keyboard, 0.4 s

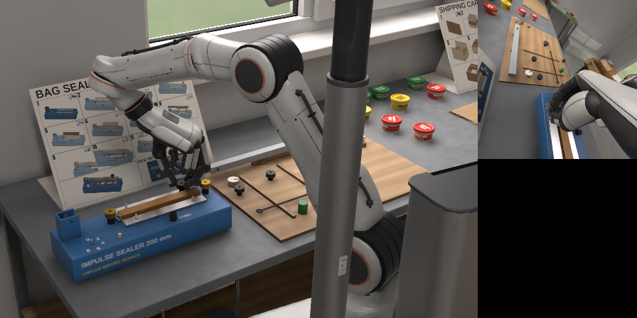R -126 785 1389, 0 100 0, 100 0 0, 14, tips 20 49 177, 34 83 178, 9 84 178, -14 58 83, -30 58 75. Base. Camera 887, 0 47 88, 100 -1 0

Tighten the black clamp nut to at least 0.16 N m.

> d1 w1 e45 x13 ring -1 1 -3 little -1 1 -2
